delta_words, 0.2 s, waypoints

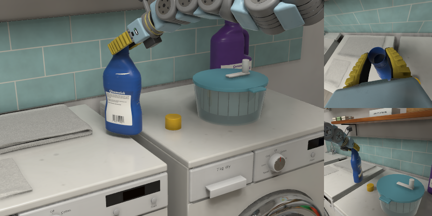R -118 278 1274, -68 53 51, 60 0 80, 39. Base. Camera 537, 0 34 94, 100 1 0

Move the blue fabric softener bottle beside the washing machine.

R left 20 up 3 near 27 ccw 1 close 9 B500501500
